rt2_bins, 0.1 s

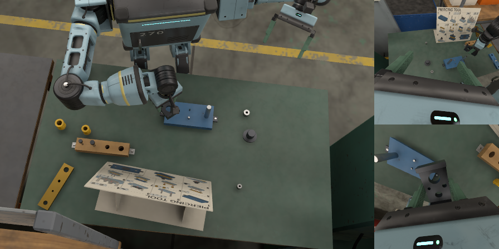R 378 -36 1039, -1 0 -100, 45 -90 0, 56. L 348 347 1309, 63 -46 -62, -62 -78 -6, 110. Base. Camera 931 -120 2349, -33 11 -94, 16 99 5

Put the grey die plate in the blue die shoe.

0 126 147 129 128 127 154 148 128 128 128 128 128 128 0 128 128 128
